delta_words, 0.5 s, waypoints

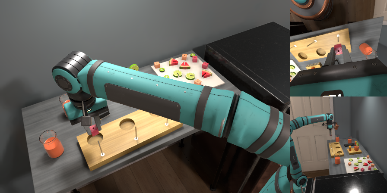R -188 577 452, 0 100 0, -88 0 -48, 22. Base. Camera 1625, -3 70 71, 100 5 0

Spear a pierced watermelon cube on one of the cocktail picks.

R right 3 down 51 near 3 tipnear 1 ccw 3 close 2 B500500500
